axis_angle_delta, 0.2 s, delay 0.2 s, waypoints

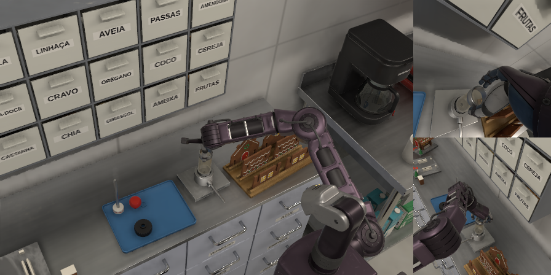R 598 -66 161, 3 4 -100, 77 -64 -1, 51, tips 12 7 105, 20 71 105, 6 71 105, -8 34 54, -18 33 48. Base. Camera -207 556 1322, 54 -42 -73, -56 -83 6

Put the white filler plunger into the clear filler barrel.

position: 0.0 0.9 2.1; rotation: 0.85 -0.47 0.24 8.2; gripper: 5.1; thumb: 0.1 0.1 0.0; middle: 0.0 0.0 0.0; ring: 0.0 0.0 -0.1; little: 0.1 0.0 0.2
base: 0.0 -0.1 0.0
